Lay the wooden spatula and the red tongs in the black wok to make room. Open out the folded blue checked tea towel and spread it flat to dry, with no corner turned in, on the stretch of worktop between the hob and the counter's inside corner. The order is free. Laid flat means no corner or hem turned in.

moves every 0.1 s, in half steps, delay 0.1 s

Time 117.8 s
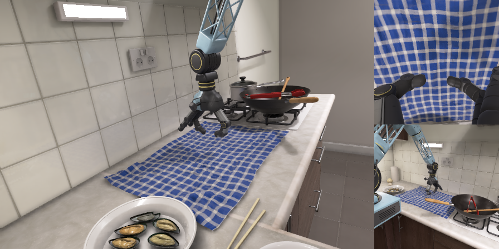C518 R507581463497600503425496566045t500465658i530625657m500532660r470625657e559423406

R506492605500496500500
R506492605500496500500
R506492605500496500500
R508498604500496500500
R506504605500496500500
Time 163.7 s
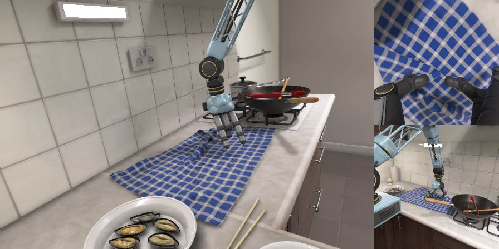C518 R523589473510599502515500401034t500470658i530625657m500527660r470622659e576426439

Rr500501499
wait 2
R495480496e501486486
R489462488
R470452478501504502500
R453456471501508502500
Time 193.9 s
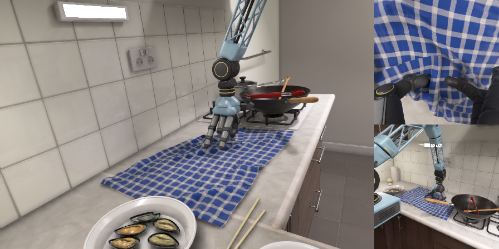C518 R527593472497600495443494418035t500470658i530625657m500527660r470625657e582425444

R501520502
R499510498
hold
R502500499
hold
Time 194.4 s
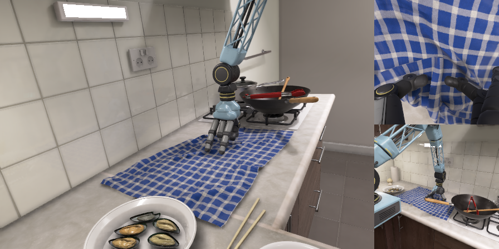C518 R527597472497600496443495418035t500470658i530625657m500527660r470625657e580428445

R500500500
R494500494
R492500489
R490500485
R490498485
R490496485
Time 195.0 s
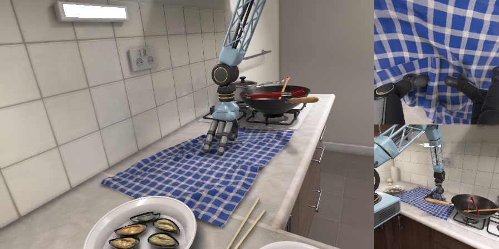C518 R525597470497600496442495418035t500470658i530625657m500527660r470625657e579428444

R490492485
R491490487
R492490486
R491492487
R490494485
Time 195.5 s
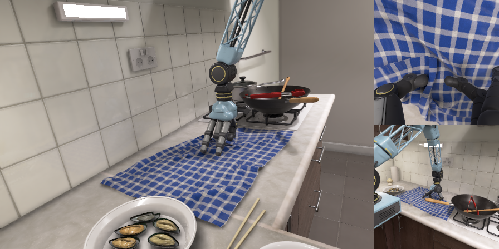C518 R523595466497600496442495418035t500470658i530625657m500527660r470625657e577426441

R490498485
R490500485
R490504485
R490506485
R490506485
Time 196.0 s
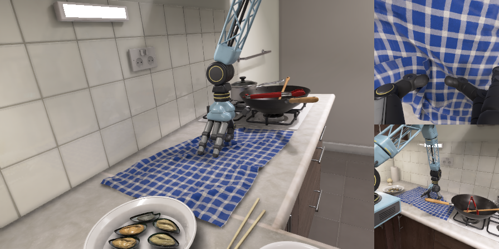C518 R520594462497600496443495418035t500470658i530625657m500527660r470625657e575426438

R491506487
R494504492
hold
hold
hold
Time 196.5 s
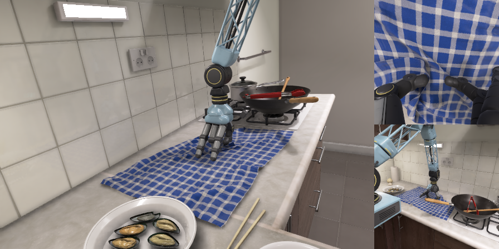C518 R518596459497600496443495418035t500470658i530625657m500527660r470625657e573427437

hold
R499494494
R496490488500502500500
R493490483
R491490482
R486478491
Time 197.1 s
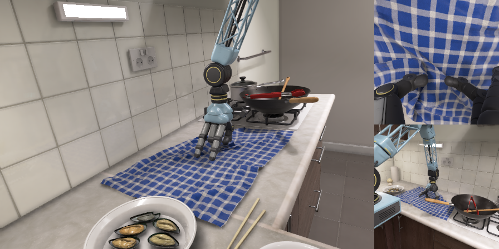C518 R517594457497600496442495419035t500470658i530625657m500527660r470625657e573426436

R485464506
R485460524
R487466539
R487478552
R491492559
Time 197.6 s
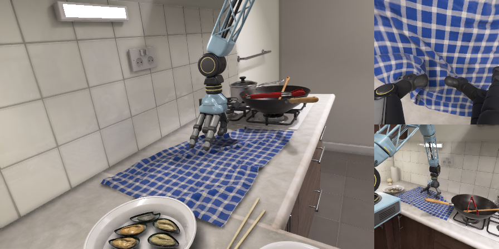C518 R513585462497600496442495419035t500470658i530625657m500527660r470625657e576423435

R493498563
R491498564
R492500561500500500500
R493506556
R495516541
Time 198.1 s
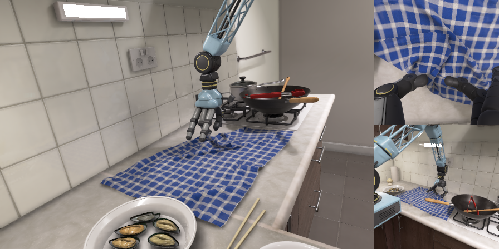C518 R511585479497600495442494419035t500470658i530625657m500527660r470625657e578427443

R496522522
R498516508
R499506503
hold
hold
R496512500
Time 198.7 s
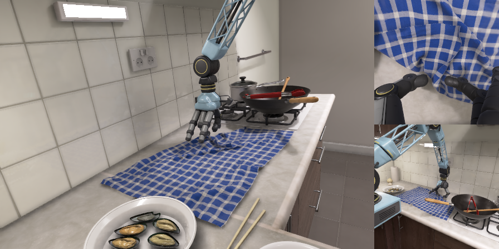C518 R510588483497600495442494419035t500470658i530625657m500527660r470625657e577432447

R492522498
R489526497498500501500e484518504
R488522495
R486514491496500505500
R484504486494500506500
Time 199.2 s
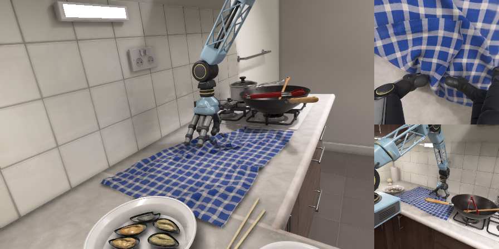C518 R508593483497600495442494419035t500470658i530625657m500527660r470625657e574436448

R486500487492500506500
R487498484492500506500
R487498484494500506500
R487494484495500503500
R485492485
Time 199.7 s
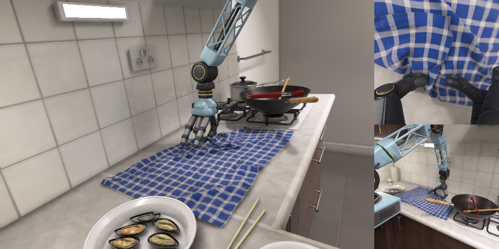C518 R504594479491599489442486419035t500470658i530625657m500527660r470625657e576437451

R485490485
R487490484
R488490482
R488494482
R485496481
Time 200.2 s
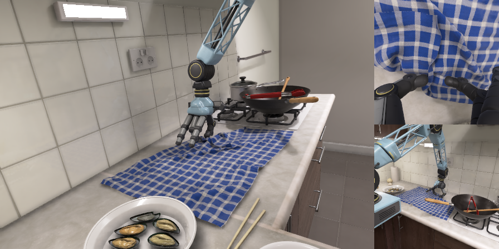C518 R500591475491599487442484420035t500470658i530625657m500527660r470625657e575436449

R485496481
R488496482
R490498481
R489500479
R489500479
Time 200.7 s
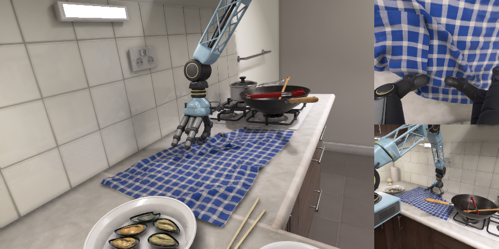C518 R496590469491599487442484420035t500470658i530625657m500527660r470625657e573436446

R490498481
hold
R498500496
hold
hold
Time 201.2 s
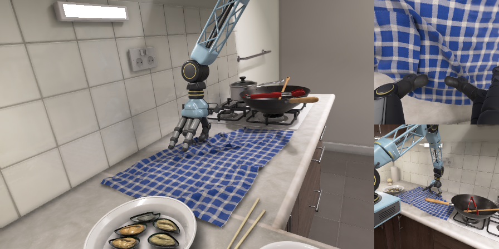C518 R494590465491599487442484420035t500470658i530625657m500527660r470625657e571435445

R502480499t500504500m500498500
R506464499500498500500t500507500m500495500
R528466492502492499500m500495500
R550480487504488498500t500501499m500498499
R562490485504486498500t500502499i500496503m500495498r500496503
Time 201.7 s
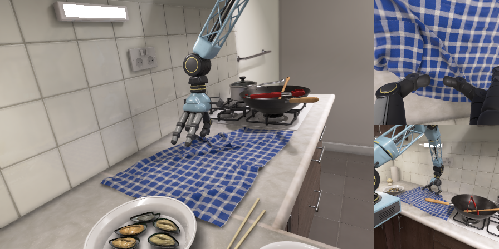C518 R498585464492599488446485417025t500475658i530625657m500523660r470625657e574431443

R568496482504484498500t500501500i500501500m500499500r500500501
R569500481504484498500t500499500i500501500m500498500
R568502482505484497500t500503498i500496503m500494498r500496503
R564508484503488496500t500500499i500501500m500499500r500501499
R554514487503490496500t500501500m500502501
